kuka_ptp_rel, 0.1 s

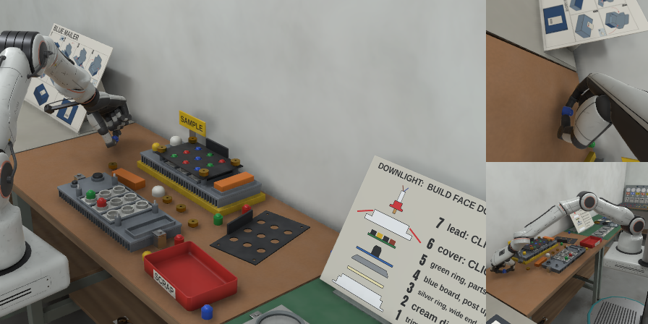R joints -43 57 64 -55 31 22, 721 499 19, 27 -29 -92, 74 67 1, 7, tips 24 46 154, 25 85 157, 9 64 89, -14 61 80, -31 59 73. Torso joints 502. Base. Camera -459 -1275 909, 64 65 -41, 72 -69 1

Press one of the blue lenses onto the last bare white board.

PTP_REL {A1 -1.05, A2 0.41, A3 0.47, A4 -6.92, A5 1.64, A6 3.30}
GRIP(0.0)
